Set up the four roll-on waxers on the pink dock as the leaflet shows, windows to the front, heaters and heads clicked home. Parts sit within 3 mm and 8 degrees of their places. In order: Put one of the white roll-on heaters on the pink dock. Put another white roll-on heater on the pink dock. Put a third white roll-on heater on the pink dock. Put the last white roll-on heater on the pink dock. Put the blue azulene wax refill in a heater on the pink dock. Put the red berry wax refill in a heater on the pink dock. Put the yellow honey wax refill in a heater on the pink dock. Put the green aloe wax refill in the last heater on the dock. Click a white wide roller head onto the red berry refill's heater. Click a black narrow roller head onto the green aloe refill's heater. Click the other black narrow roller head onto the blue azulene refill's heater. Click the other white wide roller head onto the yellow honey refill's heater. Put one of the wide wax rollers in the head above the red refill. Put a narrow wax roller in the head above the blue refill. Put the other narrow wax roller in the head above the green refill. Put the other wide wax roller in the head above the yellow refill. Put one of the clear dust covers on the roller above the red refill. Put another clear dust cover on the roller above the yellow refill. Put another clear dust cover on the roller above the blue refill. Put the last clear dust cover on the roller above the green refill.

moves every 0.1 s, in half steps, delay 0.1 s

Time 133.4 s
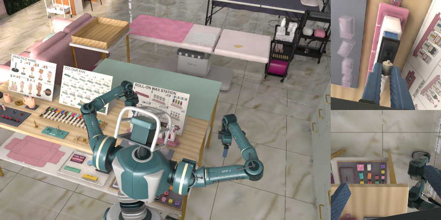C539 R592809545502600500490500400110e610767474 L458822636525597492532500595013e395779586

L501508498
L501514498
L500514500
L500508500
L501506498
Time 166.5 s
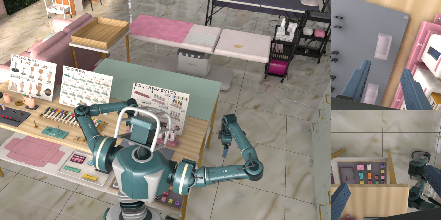C539 R592809545502600500490500400110e610767474 L455842608501600501528499596046e385782581

L496584495
L500552500e503510502
L500524500e502500501
hold
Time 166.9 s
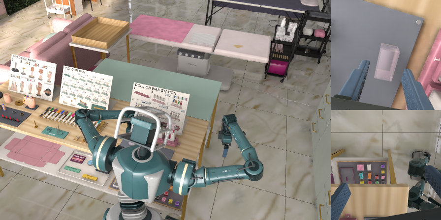C539 R592809545502600500490500400110e610768474 L455854607501600501529499596049e386786581

hold
hold
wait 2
L502516501
L502532501
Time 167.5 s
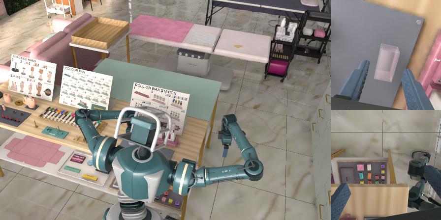C539 R592809545502600500490500400110e610767474 L455855607501600501529499596049e386786581

L502540501499498502500
L502534501500498500474
L500520500500500500500
hold
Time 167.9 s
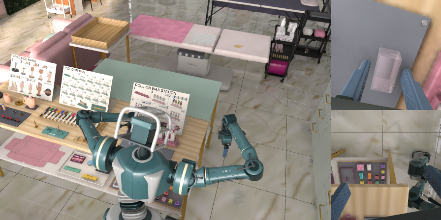C539 R592809545502600500490500400110e610767474 L455862607500600500528500596037e387789582

hold
hold
hold
L500496500
L500474500500500500490
